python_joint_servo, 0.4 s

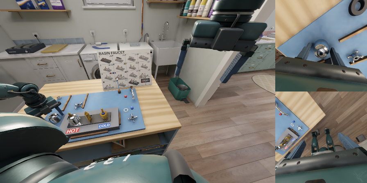R joints 128 25 -94 95 -55 99 -108, 388 -66 358, 0 0 -100, 0 -100 0, 110. L joints 38 112 -73 105 -79 55 -113, 233 575 35, -1 0 -100, 97 -26 0, 63. Torso joints 417. Base. Camera 109 28 493, 71 25 -66, 33 -94 0
right.servo_j([2.230, 0.433, -1.639, 1.657, -0.954, 1.725, -1.890])
right.gripper.move(0.110)
left.servo_j([0.666, 1.962, -1.280, 1.837, -1.381, 0.957, -1.969])
left.gripper.move(0.063)
torso.move(0.417)
base.move(0.000, 0.000, 0.000)

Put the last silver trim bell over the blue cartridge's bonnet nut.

left.servo_j([0.668, 1.969, -1.284, 1.844, -1.382, 0.947, -1.969])
left.gripper.move(0.041)
